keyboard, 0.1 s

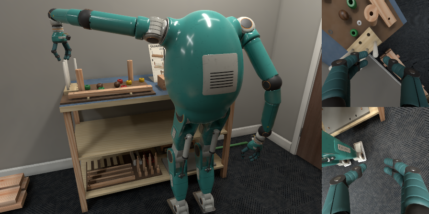R 541 824 1184, -22 94 25, 98 21 6, 39, tips 0 -29 145, 12 28 147, -12 28 147. L -589 201 1329, 0 100 0, -46 0 -89, 34, tips 0 26 145, 12 -25 147, -12 -25 147. Base. Camera 1237, 0 37 93, 100 1 0

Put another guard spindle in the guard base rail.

L> a1 f7 s1 x1
